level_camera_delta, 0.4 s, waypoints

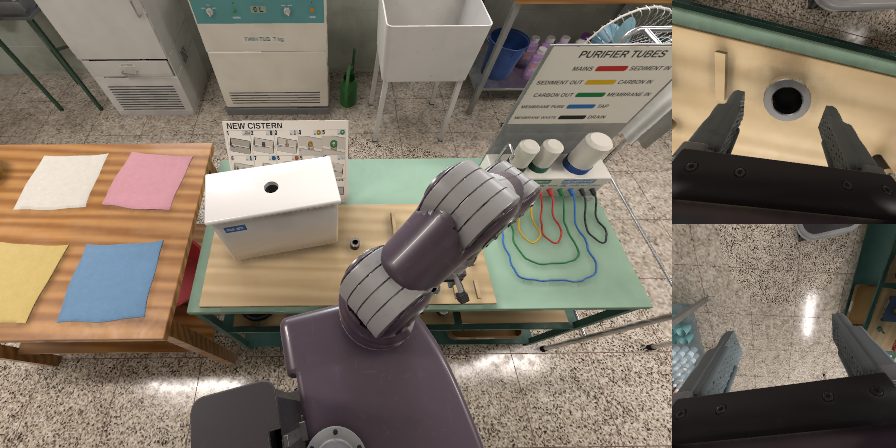R 417 548 -280, 0 100 0, -24 0 97, 94. L 303 922 329, 0 100 0, -100 1 -4, 78. Base. Head 76 60. Camera 998, 0 86 50, 100 0 0

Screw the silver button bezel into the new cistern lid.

R500500500 L498529500499499501490 B500500500
